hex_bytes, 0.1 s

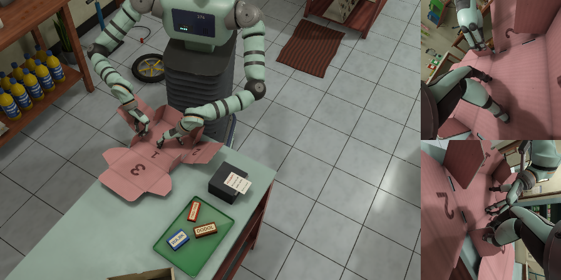R -275 1330 1012, -17 90 -41, 92 0 -40, 0, tips 11 31 104, 18 43 105, 3 42 105. L -147 1368 985, -3 100 0, 98 3 20, 81, tips 11 7 104, 18 -83 106, 6 -88 104. Base. Camera 2180, 1 80 59, 100 -2 0

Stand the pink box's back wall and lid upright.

8048017FD800800800FFF8008008008008008008008008008008008008008008003327FF8347F77FF7D87F27FE7E4805800800800
